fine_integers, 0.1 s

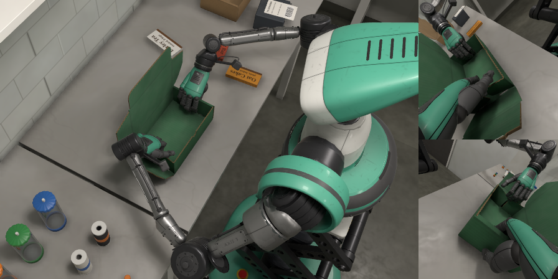R 455 -119 26, -1 10 -99, -1 99 10, 3, tips 16 42 121, 22 60 124, 4 60 124, -13 59 122, -28 60 110. L 468 159 62, 5 14 -99, 2 99 14, 0, tips 64 -96 80, 23 -81 105, 4 -84 111, -13 -78 106, -32 -69 91. Base. Camera 71 706 1321, 19 -48 -85, -89 -46 6
45524,-11902,2565,97,-31310,-1587,303,1599,4177,12093,2154,5989,12436,399,5971,12401,-1260,5943,12203,-2781,6021,10969,46835,15851,6159,308,30829,2217,0,6419,-9554,7970,2282,-8054,10532,439,-8383,11103,-1308,-7815,10569,-3166,-6862,9101,0,0,0

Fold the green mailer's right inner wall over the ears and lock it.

45751,-12335,2540,-39,-31271,-2132,0,1811,6575,10877,1989,3807,11500,487,4798,11894,-1192,5321,11932,-2681,5721,10869,46705,16035,5207,317,30964,2684,0,6461,-9574,7972,2309,-8145,10667,432,-8361,11098,-1328,-8057,10766,-3167,-6850,9096,-3,-12,-7
